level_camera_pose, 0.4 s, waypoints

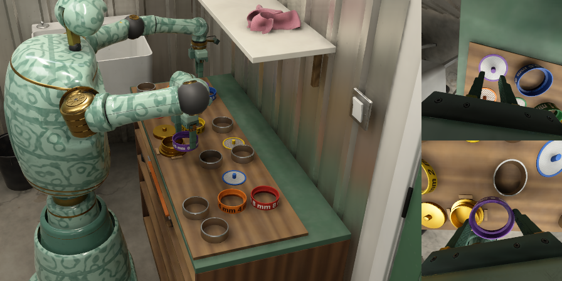R -89 975 1508, 1 100 -1, 52 -1 -85, 89. L -54 1003 2088, -1 100 0, 30 0 -95, 31. Base. Camera 1076, 0 55 84, 100 0 0
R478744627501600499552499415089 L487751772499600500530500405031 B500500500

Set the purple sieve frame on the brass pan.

R466745641500600498552499415078 L487751772499600500530501405031 B500500501
